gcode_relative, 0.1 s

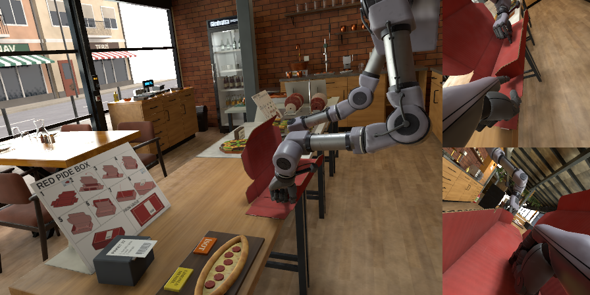R 413 -11 812, 1 46 -89, 3 89 46, 0, tips 21 44 80, 21 50 125, 5 43 74, -11 40 66, -27 37 59. L 304 324 826, -11 15 -98, -58 79 19, 0, tips 33 -78 94, 30 -142 98, 5 -40 64, -11 -38 59, -27 -36 54. Base. Camera -37 1245 1339, 51 -81 -27, -86 -50 -11

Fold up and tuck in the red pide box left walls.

T2 G91 G1 X6.3 Y-13.3 Z-0.4 A0.0 B-0.1 C-2.9 S0.0
